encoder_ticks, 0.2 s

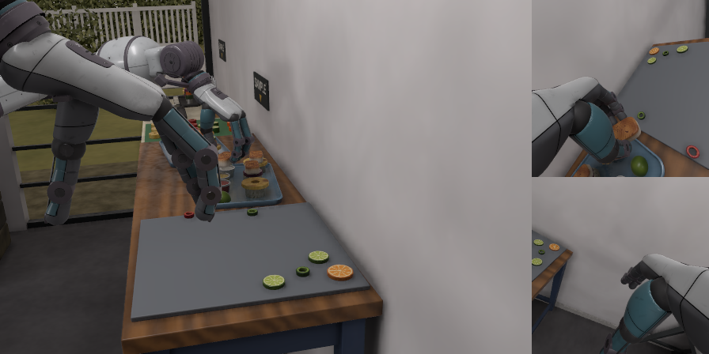R joints 116 73 -46 128 81 -98 50, 582 -329 312, 1 0 -100, 100 0 1, 119, tips 21 -14 152, 30 130 154, 6 130 155. L joints 138 80 -98 113 93 -60 5, 675 393 145, -1 -1 -100, -88 48 0, 36, tips 22 -30 153, 34 -87 154, 9 -86 154. Torso joints 368. Camera 679 -805 496, 7 94 -33, 100 -9 -3
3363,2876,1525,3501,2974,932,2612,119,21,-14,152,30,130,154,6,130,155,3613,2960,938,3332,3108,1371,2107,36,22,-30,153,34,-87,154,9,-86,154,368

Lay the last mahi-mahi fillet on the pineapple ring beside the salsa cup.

3363,2876,1525,3501,2974,932,2611,119,21,-14,152,30,130,154,6,130,155,3606,2946,939,3305,3032,1363,2221,21,22,-33,153,34,-85,154,9,-84,154,368
